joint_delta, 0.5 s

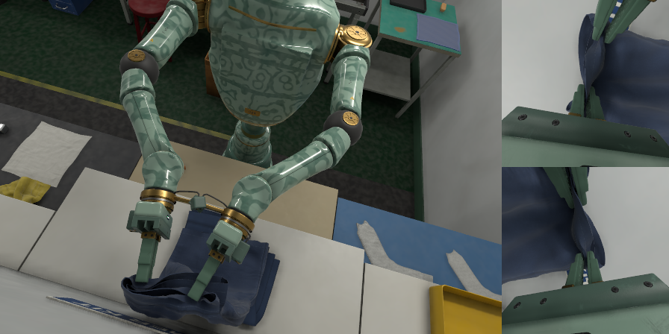R joints 93 11 -94 52 16 -32 6, 776 -59 655, 97 23 -4, 4 0 100, 9. L joints 92 7 -87 48 19 -33 -3, 777 40 663, 97 -22 -5, -5 2 -100, 6. Torso joints 574. Base. Camera 791 85 1198, -46 -3 -89, -26 96 10

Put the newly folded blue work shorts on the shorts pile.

R462516492541464472542497 L447521515552445468538498 B500500500
